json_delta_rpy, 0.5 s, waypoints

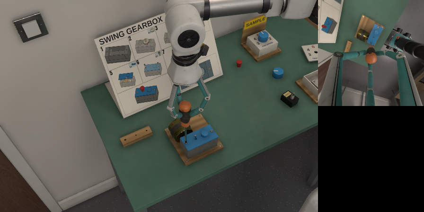R 475 95 243, -1 3 -100, -100 9 1, 25, tips 0 -21 198, 15 13 198, -14 5 198. Base. Camera -60 374 1055, 57 -22 -79, -44 -89 -7

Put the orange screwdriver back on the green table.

{"arm": {"position": {"x": 4.1, "y": -20.9, "z": 52.1}, "rotation": {"roll": 1.6, "pitch": 0.6, "yaw": 13.4}, "grip": 0.06, "thumb": {"thumb_x": 1.0, "thumb_y": 28.0, "thumb_z": -10.0}, "index": {"index_x": -26.9, "index_y": -24.2, "index_z": -13.9}, "middle": {"middle_x": 25.8, "middle_y": -14.9, "middle_z": -12.9}}, "base": {"forward": 0.1, "left": 0.1, "turn_left": 0.0}}
